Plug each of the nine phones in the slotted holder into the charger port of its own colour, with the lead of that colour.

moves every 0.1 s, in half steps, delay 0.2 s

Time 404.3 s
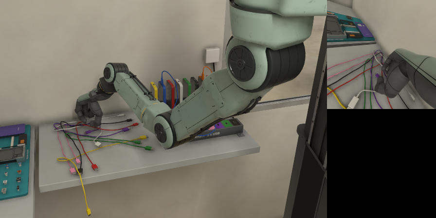C528 R427682553493599490420501560011t523535629i524578631m508552590r487549579e507637474

R496530504500490500500
R499526504
R500520506501498501500
R503514505
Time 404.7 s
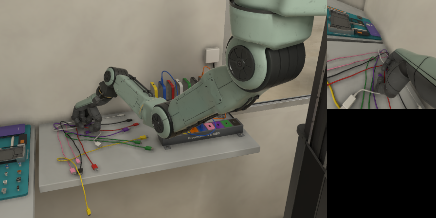C528 R425689554494599489413501550011t523535629i524578631m508552590r487549579e505632479

R503510505
R501506501
R500504500
R500502500
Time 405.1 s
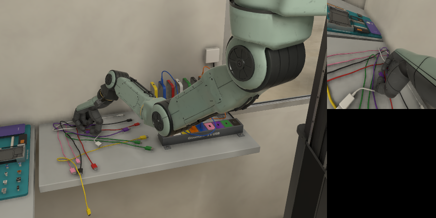C528 R426692556494599490413500549011t523535629i524578631m508552590r487549579e505631480

Ri499500500
hold
hold
hold
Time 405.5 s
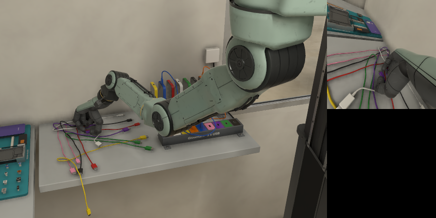C528 R426692556494599490413500549011t523535629i523578631m508552590r487549579e505631480

Rt499503500i500497500
Rt500505500i501495500
hold
Ri501495500
Rt500497500i500495500
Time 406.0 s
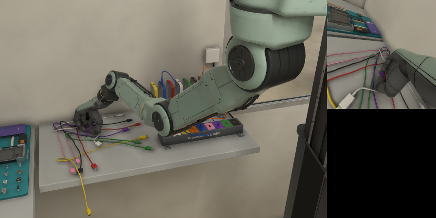C528 R426692556494599490413500550006t522538629i524575631m508552590r487549579e505631480

Rt500500499i500497499m500500499
Rt500506497i501493496m500500496r500500497
Rt501509497i502493496
Rm500500496r500500496
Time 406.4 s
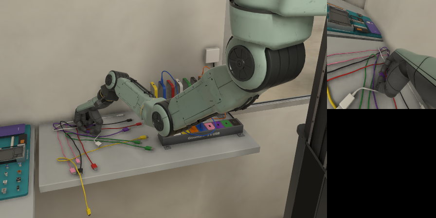C528 R426692556494599490413500550004t522538628i524571630m508552589r487549579e505631480

Rt500503499i500497499m500500496r500500497
Ri500497500m500500496r500500497
Rt500504499m500500496r500500497
Ri501496499m500500497r500501497
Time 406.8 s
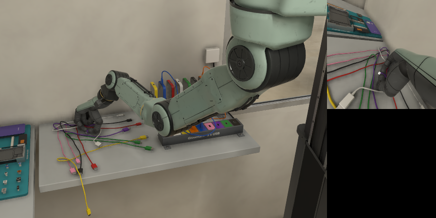C528 R426692556494599490413500550000t523542627i525567628m508552584r487549575e505631480

Rt501506498i501495498m500501498
Rt501507498i501494498
Rt501508497i501493498
Ri501493497
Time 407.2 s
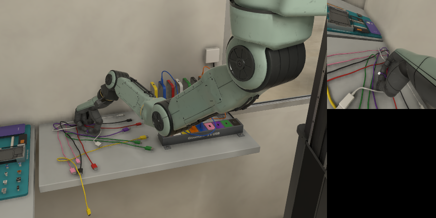C528 R426691556494599490413500550000t523542628i525567629m508553580r487550572e505631480

R500502497t501510496i501492497r500500499
R500498497
R498496496t501511495i501491496m500500499r500501499
R498494496t501512494i502490495
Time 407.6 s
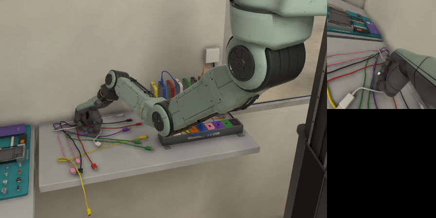C528 R426691556494599490413500550000t523542629i525566630m508553580r487550571e505631480

R500492497t501513493i502489494m500500498r500501499
R499494499
Rt502515493i502488494r500500499
hold
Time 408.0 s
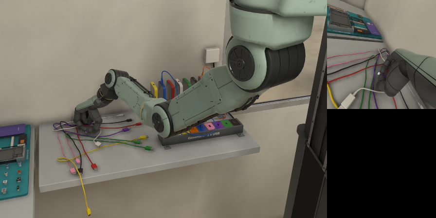C528 R425690555494599490413500550000t522542629i525566630m508553578r487551570e506632479

Rt502516492i502487493m500501499r500500498
hold
hold
Rt503518490i503486492m500500499r500501499
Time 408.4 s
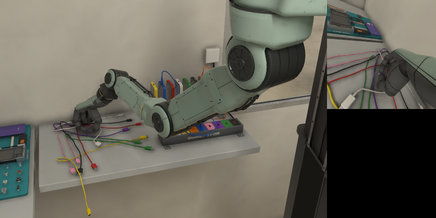C528 R425690555494599490413500550000t522542630i526565630m508554577r487551569e505632479

hold
R500498497
R498496493
R497496489
R494494486
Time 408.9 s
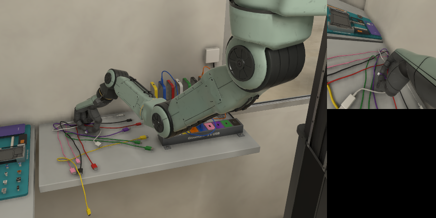C528 R425690555494599490413500550000t521542631i525565630m508554576r487552567e505632479

R493492483
R493492481
R493492481
R493492483
